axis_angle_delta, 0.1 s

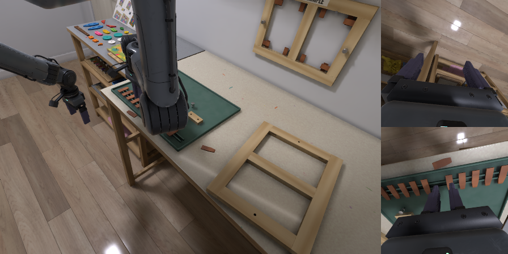R 192 -17 867, 0 -1 -100, 19 98 -1, 24. L 61 269 694, 0 0 -100, 0 100 0, 94. Base. Camera -285 -567 1395, 61 38 -69, 58 -81 6

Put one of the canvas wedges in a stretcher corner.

right position: -1.1 1.4 0.0; rotation: 0.84 0.49 -0.25 0.3
left position: 0.0 0.0 0.0
